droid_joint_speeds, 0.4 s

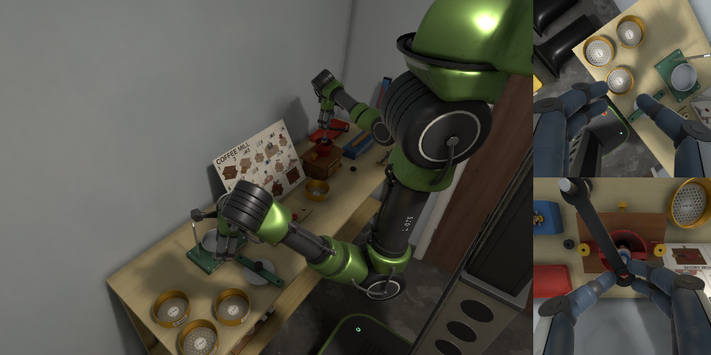R joints 16 28 76 143 88 64, 616 -439 1041, -2 1 -100, -10 99 1, 13, tips 0 -15 144, 12 15 146, -12 17 146. L joints 42 -5 138 45 -104 115, 401 396 1157, 26 15 -95, 75 -65 10, 30, tips 0 24 146, 12 -23 147, -12 -23 147. Torso joints 792. Base. Camera -13 707 1765, 51 -59 -62, -76 -65 -1

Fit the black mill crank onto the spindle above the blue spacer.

[0.01, 0.02, -0.23, 0.01, -0.15, 0.10, 1.00, 0.000, 0.000, 0.000, 0.000, 0.000, 0.000, 0.000, 0.000, 0.000, 0.00, 0.00, 0.00, 0.00, 0.00, 0.00, 0.76, 0.000, 0.000, 0.000, 0.000, 0.000, 0.000, 0.000, 0.000, 0.000, 0.000, 0.000, 0.000, 0.000]
